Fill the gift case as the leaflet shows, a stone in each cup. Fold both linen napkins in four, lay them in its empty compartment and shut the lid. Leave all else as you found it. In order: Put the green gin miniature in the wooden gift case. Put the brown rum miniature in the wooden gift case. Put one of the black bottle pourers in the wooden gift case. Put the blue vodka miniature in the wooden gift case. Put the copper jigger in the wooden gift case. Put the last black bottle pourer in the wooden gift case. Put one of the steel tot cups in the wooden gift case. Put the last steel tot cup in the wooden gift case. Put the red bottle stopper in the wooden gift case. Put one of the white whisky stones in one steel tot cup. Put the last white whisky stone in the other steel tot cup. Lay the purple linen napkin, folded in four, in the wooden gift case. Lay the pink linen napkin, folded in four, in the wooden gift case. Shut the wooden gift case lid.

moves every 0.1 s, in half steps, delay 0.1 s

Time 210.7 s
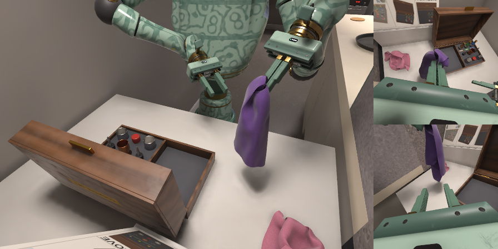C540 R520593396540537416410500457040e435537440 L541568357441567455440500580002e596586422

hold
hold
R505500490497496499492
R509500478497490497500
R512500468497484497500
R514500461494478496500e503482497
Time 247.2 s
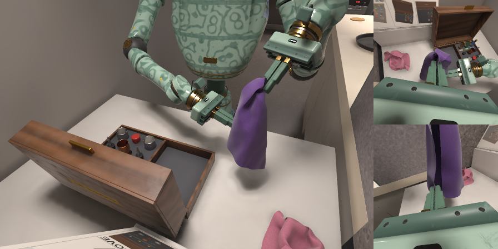C540 R530605367578526442440500420002e445576455 L540569357441568456440500580002e596586422

hold
hold
hold
hold
hold
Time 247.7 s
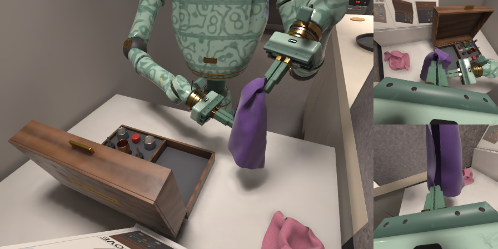C540 R530605367578526442440500420002e445576455 L540569357441568456440500580002e596586422

hold
hold
hold
hold
hold
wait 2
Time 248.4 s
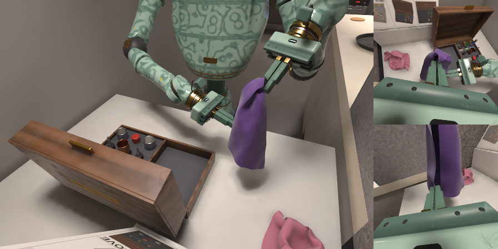C540 R530605367578526442440500420002e445576455 L540569357441568456440500580002e596586422

hold
hold
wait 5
R499500503
R496500506501500502500
R493498509503500503500
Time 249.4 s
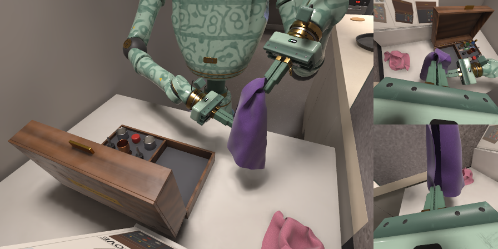C540 R529605367577526442440500420002e445576455 L540569357441568456440500580002e596586422

R491498510
R490500508501500502500
R493498509501500504500
R493498509
R490500508503500501500
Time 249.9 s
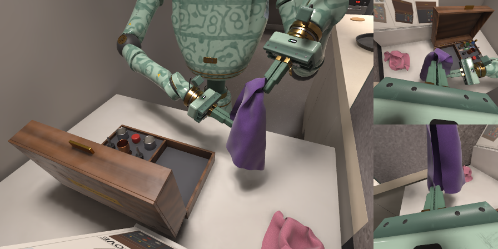C540 R527604369577529443440499420002e440572454 L540569357441568456440500580002e596586422

R491500510503500501500
R491500510501500504500
R490498508501500504500
R492498507503500503500e487486498
R493498509e489488498
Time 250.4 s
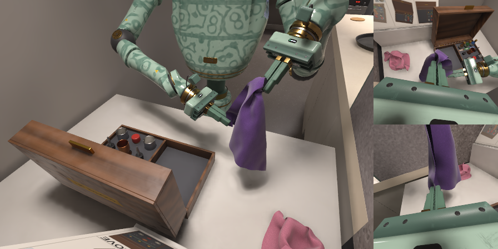C540 R524604371576532443440500420002e436567453 L540569357441568456440500580002e596586422

R491498510501500502500e487486498
R490498508501500504500e487490500
R493498509503500503500
R493498509
R492496507501500502500
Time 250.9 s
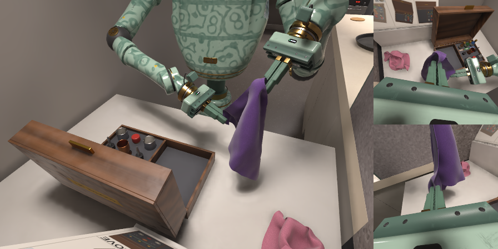C540 R522604374575535444440500420002e432565453 L540569357441568456440500580002e596586422

R490498508501500504500
R492496507
R491494505503500501500
R491494505503500503500
R491494505
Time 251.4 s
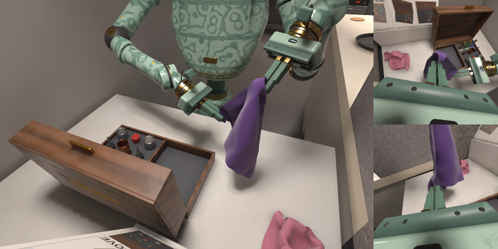C540 R520603375574537444440500420002e430565455 L540569357441568456440500580002e596586422

R491494505501500502500
R491494505501500502500
R491494505501500504500
R491494505e495504508
R491494505503500501500
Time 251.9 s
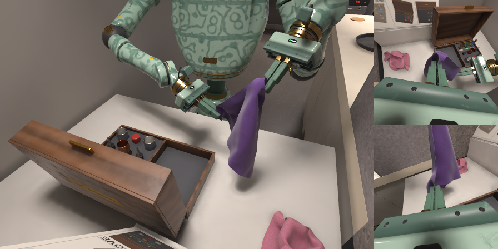C540 R517602376573540445440500420002e428564456 L540569357441568456440500580002e596586422

R491494503503500501500
R491492503501500502500
R492492503501500504500
R492492503e496502506
R491494503503500501500e496504506
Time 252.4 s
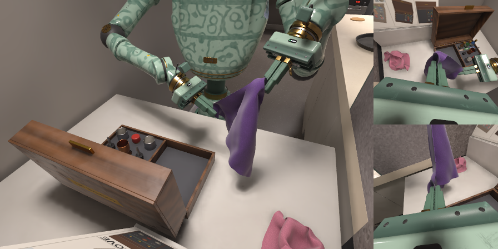C540 R515600377572542445440500420002e426564458 L540569357441568456440500580002e596586422

R491494503503500501500e493500505
R492492503e494498502
R492492503501500502500e495496504
R492492503501500504500e495496504
R491492503e494498502
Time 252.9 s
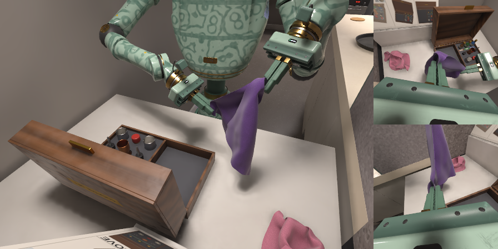C540 R512598378572544446440500420002e424564459 L540568357441568456440500580002e596586422

R491492503501500502500e492498503
R492492503503500501500e494496502
R492492503503500501500e496496501
R492492503501500504500e495498504
R492492503
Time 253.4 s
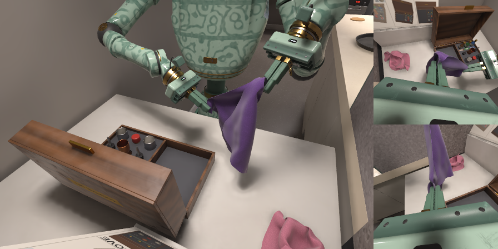C540 R510596378571547447440501420002e423563460 L540568357441568456440500580002e596586422

R492492503501500502500
R491492503503500501500
R491492503
R492494503501500502500
R492494503501500504500
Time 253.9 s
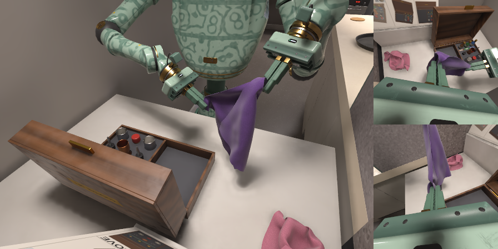C540 R508594379570549447440500420002e421562460 L540569357441568456440500580002e596586422

R492492503
R492492503503500501500
R491492503503500501500
R491492503501500504500
R492492503
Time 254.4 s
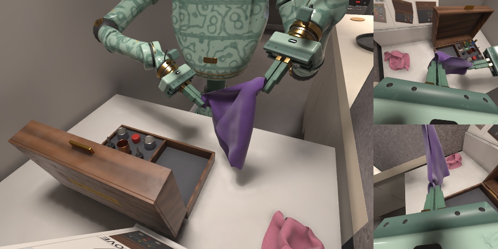C540 R505593380569551448440501420002e419559461 L540569357441568456440500580002e596586422

R492492503501500502500
R491492503503500501500
R491492503503500503500
R492492503
R492494503501500502500
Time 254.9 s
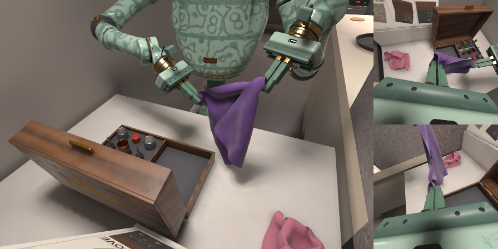C540 R503590380567554449440500420002e418557461 L540568357441568456440500580002e596586422

R492492503501500502500
R491492503
R491492503503500501500
R492492503503500503500
R492492503
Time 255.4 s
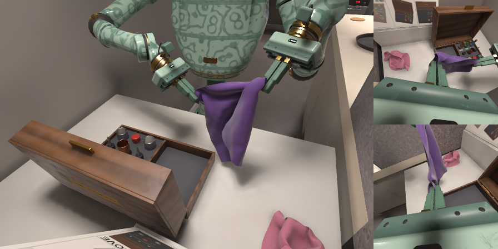C540 R501589381567555450440501420002e416555461 L540569357441568456440500580002e596586422

R492494503501500502500
R491492503501500502500
hold
R498498501
hold
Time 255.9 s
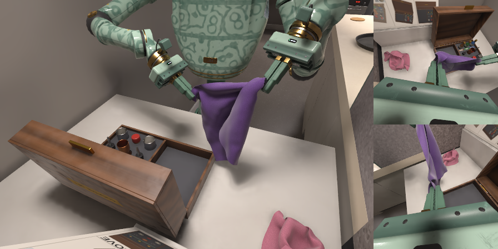C540 R499587381566557450440500420002e415553462 L540568357441568456440500580002e596586422

hold
hold
hold
hold
hold
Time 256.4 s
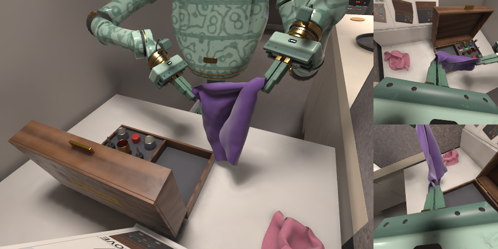C540 R499587381566557450440500420002e415553462 L540569357441568456440500580002e596586422

hold
hold
hold
L501500502500500500492
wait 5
R504496499499498503500 L504498499503492503500
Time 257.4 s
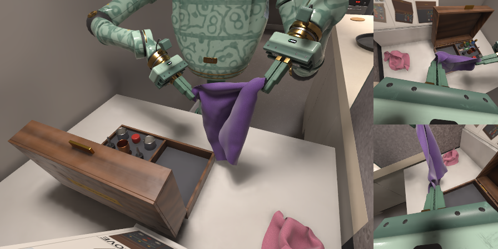C540 R499587381566557450440500420002e415553462 L540569357441568456440500580002e596586422

R508494497500496506500 L509500497507486508500
R511494494499496509500 L515502495510480511500
R514494493499496509500 L516504492512476515500
R516492492497496510500 L516502492512474517500
R514492493497494510500 L517502494514474514500e491510512
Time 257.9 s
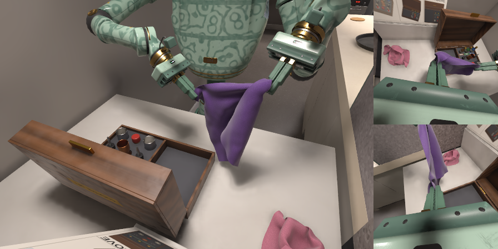C540 R501586380564560452442497418002e417551458 L543569356442566453430490571002e597587424

R514492493499494509500 L517502494514474514500
R514492493499496509500 L516504492514474514500
R515492495497496510500 L518504491512474515500
R517490494497494510500 L519502493512474515500
R516492492497494510500 L517502494514474514500
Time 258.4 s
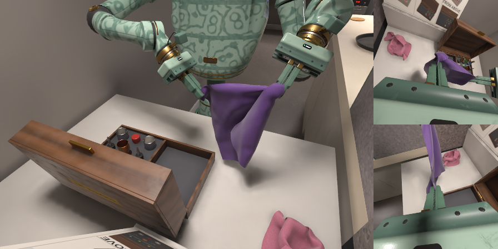C540 R505584377561565454447490416002e420547453 L548570353445565447418471549002e595589426

R514492493497494510500 L519504493514474514500
R514492493499494509500 L519504493512474515500e488508507
R514490493499496509500 L517502494512474517500e486508507
R514492493497496510500 L517504494514474514500e489504504
R514490493497494510500 L519504493514474514500
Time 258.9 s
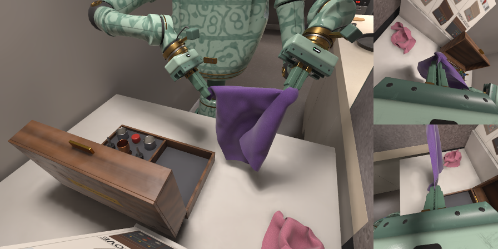C540 R509582375558569456452485413002e425543448 L552571351450564442414454524002e593591428

R514492493497494510500 L519504493512474515500
R514492493497494510500 L519504493512474515500
R514492493497496510500 L519502493514474514500
R514490493499496509500 L519502493514474514500
R514490493499494509500 L519504493514474514500
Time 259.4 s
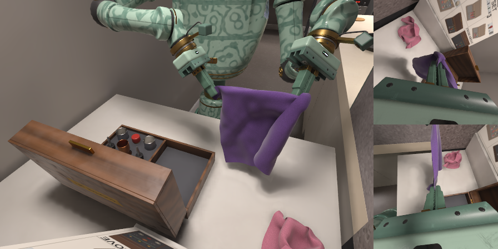C540 R514580373554573457458479412002e430539443 L557572349455565438419442497002e591592429

R512492493497494510500 L519504493512474515500
R513492495497494510500 L519504493512472515500e481500500
R512492493497496510500 L519504493514472514500e480500499
R514492493497494510500 L519502493514474514500e483498495
R512490493499494509500 L521504493514474514500
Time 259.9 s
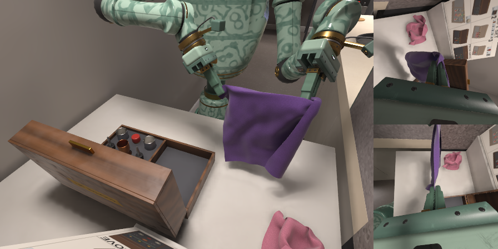C540 R518578370549577459465474410002e436534439 L562574347461567436432433471002e587592429

R512490493499496509500 L521504493512472515500
R512492493497496510500 L521504493512472515500
R509492497497496510500 L519502495511476513500
R508492497498496507500 L518502496510480509500
R505494496499496504500 L513502495506484506500
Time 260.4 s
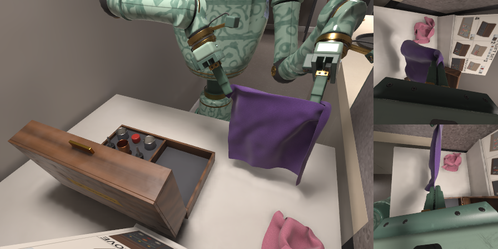C540 R522576368545580460472470409002e442530436 L566575346466569436451429449002e584591428

R501496497 L509502497506488504500
R498498501 L508500499503492503500
hold
hold
hold
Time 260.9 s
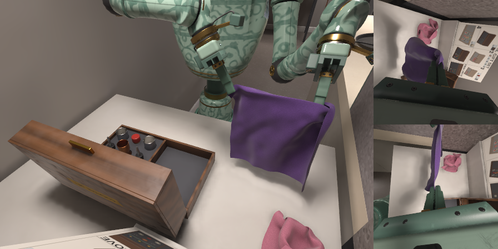C540 R523575367544581460474469409002e445529435 L568575345469571437459430442002e582591427

R497498503501500502500
hold
L504498499
hold
hold
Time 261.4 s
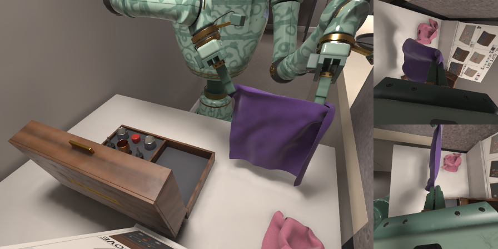C540 R523575367543581460474469409002e445528435 L568575345469571437459430442002e582591427

hold
hold
hold
hold
hold
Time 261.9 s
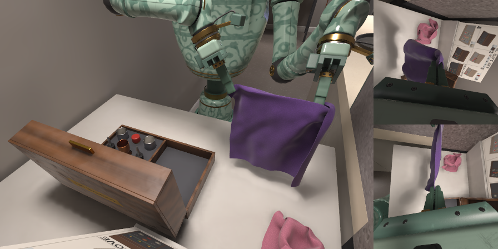C540 R523575367543581460474469409002e445528435 L568575345469571437459430442002e582591427

hold
hold
hold
hold
hold
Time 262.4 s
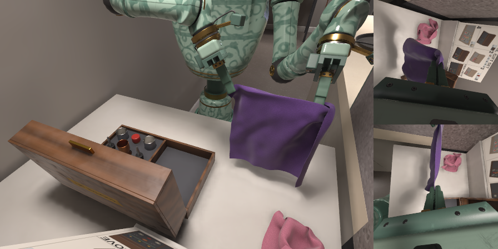C540 R523575367543581460474469409002e445528435 L568575345469571437459430442002e582591427

hold
hold
hold
hold
hold
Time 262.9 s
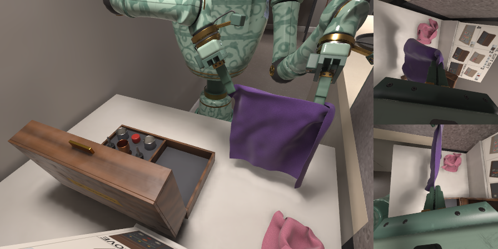C540 R523575367543581460474469409002e445528435 L568575345469571437459430442002e582591427

hold
hold
hold
R494498502 L502498499
R483488506 L491490505497504497500
R472476510 L478482510494510494500
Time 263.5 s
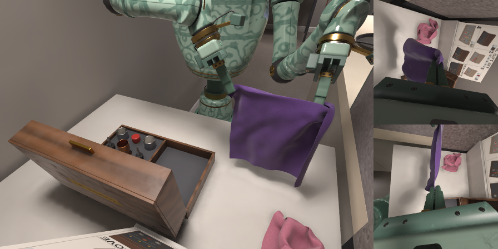C540 R523575367543581460474469408002e445528435 L568575345468571437458430442002e582591427

R459462515499500498500 L463472515490518491500
R450452516 L452466521488522490500
R447450517 L447464523486524490500
R449450516 L445464524486526490500
R451450518 L445464524488526490500
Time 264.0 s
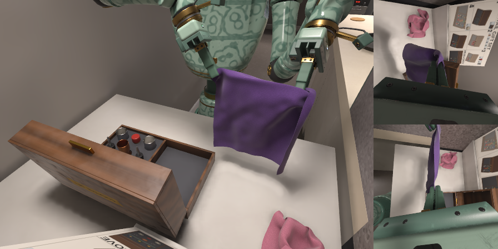C540 R511564370544580460474468409002e435523439 L556567350462567436444429459002e580590426

R451452518 L447466523488526490500
R457456516 L451468522488524491500e483490489
R464462511 L458472519491520493500e484490491
R473472508 L469480513492514495500e488492491
R483480506 L480486509495510498500e494496494
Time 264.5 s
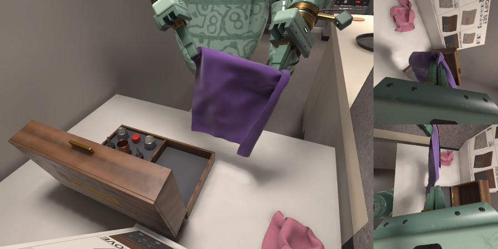C540 R500552374544580460474469409002e425517446 L543559356455564438431431478002e576588424

R491490503 L489492506497506499500
hold
L501498502500502500500
hold
L500500500
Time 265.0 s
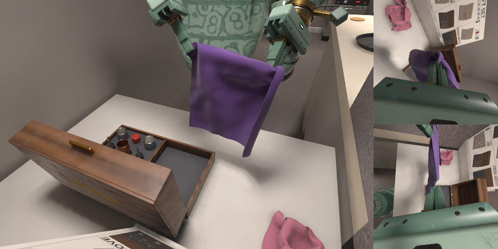C540 R498550375544581460474469409002e424516447 L541558357453564439430431482002e575587423

hold
hold
hold
hold
hold
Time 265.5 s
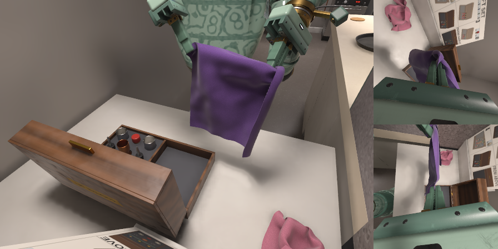C540 R498551375544581460474469409002e424516447 L541558356453564439430431482002e575587423

L501498502500500500538
hold
hold
hold
hold
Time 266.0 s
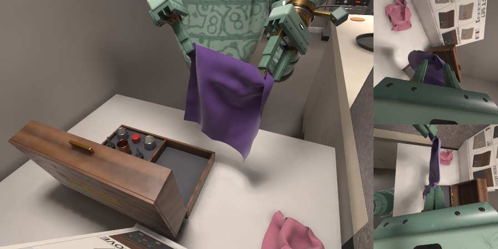C540 R498551375544581460474469409002e424516447 L541558357453564439430431482040e575587423

hold
hold
hold
L508494504e514498497
L521482512e542494487
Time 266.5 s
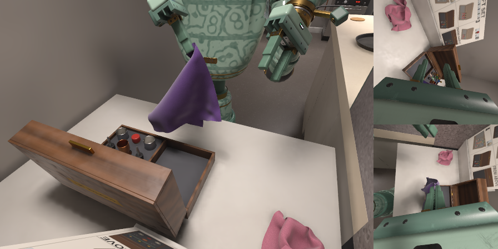C540 R498551375544581460474469409002e424516447 L541558357453564439430431482040e575587423

L537474521e575488479
L546470526e606480477
L541478526495506498500e599484492
L525496521488516496500e552506515
L507512514483522495500e505528532
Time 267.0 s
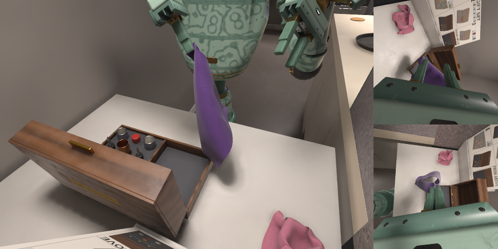C540 R498550375544581460474469409002e424516447 L551552362452562438429431486040e595583419

L498520511482524496500
L497524510482524496500
L498526511481522494500
L498526511481522494500
L496526512481522494500
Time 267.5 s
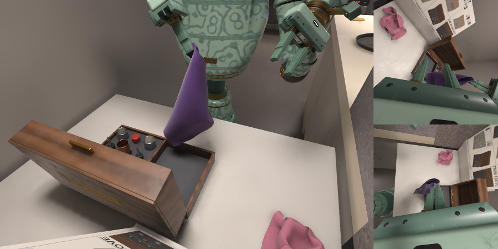C540 R498551375544581460474469409002e424516447 L551558365441554440426435515040e592592429

L496526512481522494500e477524542
L498526511479524495500
L496528512481524494500
L496528512481522494500
L498526511482522496500
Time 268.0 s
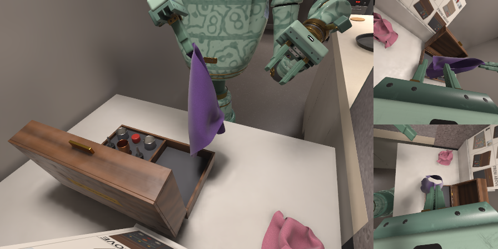C540 R498551375544581460474469409002e424516447 L549566368430547446429444542040e588598440

L496526512482524496500
L496526512481524494500e492508524
L496526512481522494500e489508523
L498526513481522494500e495506521
L498528513481524494500
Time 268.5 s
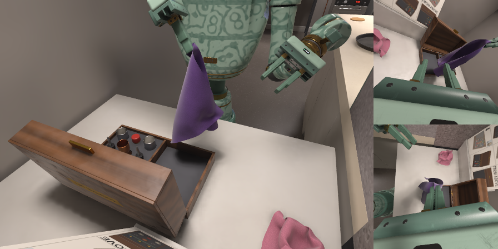C540 R498551375544581460474469409002e424516447 L549573371421541454439456566040e586601448

L498528513481524494500
L496526512481522494500
L496526512481522494500
L498528513482522496500
L498528513482524496500e502502506
